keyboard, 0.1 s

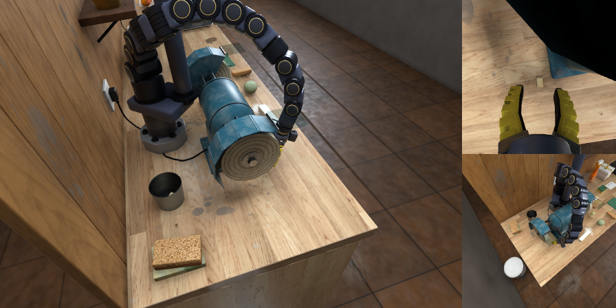R 80 574 581, -31 95 -4, 0 4 100, 48. Camera 630, -5 70 72, 100 7 0

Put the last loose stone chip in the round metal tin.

> a1 f5 x2
